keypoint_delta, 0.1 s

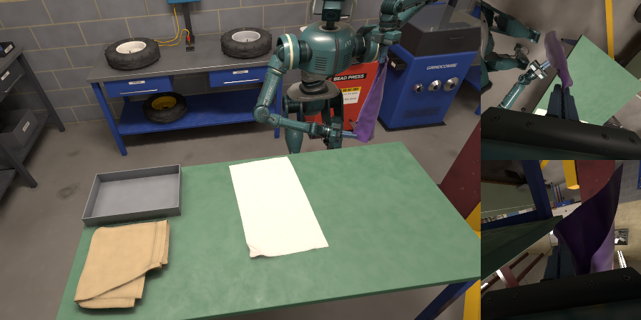R 545 999 1213, 96 0 -29, 29 0 96, 2. L 583 600 1238, 3 99 -15, 44 -14 -89, 3. Base. Camera 1823, -3 69 73, 100 5 0

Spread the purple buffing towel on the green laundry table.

R491492498499507499501507507 L505502501492501502498499495 B500500500
